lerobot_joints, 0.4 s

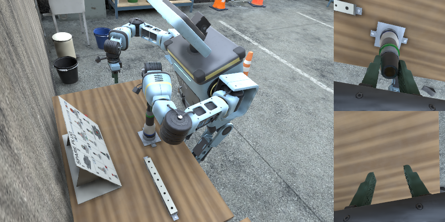R joints 116 71 -93 121 -89 90 -128, 411 -339 167, 0 -1 -100, -1 -100 1, 52. L joints 118 21 -81 124 99 -96 103, 335 41 232, 1 0 -100, 0 -100 0, 30. Torso joints 437. Base. Camera 669 788 954, -37 -64 -67, -90 43 8
{"right_j1.pos": 116.1, "right_j2.pos": 70.6, "right_j3.pos": -92.7, "right_j4.pos": 121.3, "right_j5.pos": -89.4, "right_j6.pos": 90.0, "right_j7.pos": -128.4, "right_grip.pos": 47, "left_j1.pos": 117.7, "left_j2.pos": 21.2, "left_j3.pos": -81.1, "left_j4.pos": 123.7, "left_j5.pos": 98.8, "left_j6.pos": -96.3, "left_j7.pos": 103.3, "left_grip.pos": 27, "t1.pos": 436.8, "forward.pos": 0.0, "left.pos": 0.0, "turn_left.pos": 0.0}

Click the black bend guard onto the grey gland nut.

{"right_j1.pos": 116.0, "right_j2.pos": 70.5, "right_j3.pos": -92.8, "right_j4.pos": 121.3, "right_j5.pos": -89.5, "right_j6.pos": 90.0, "right_j7.pos": -128.4, "right_grip.pos": 47, "left_j1.pos": 117.8, "left_j2.pos": 20.8, "left_j3.pos": -81.4, "left_j4.pos": 123.4, "left_j5.pos": 98.8, "left_j6.pos": -96.5, "left_j7.pos": 103.4, "left_grip.pos": 42, "t1.pos": 436.8, "forward.pos": 0.1, "left.pos": 0.0, "turn_left.pos": 0.0}
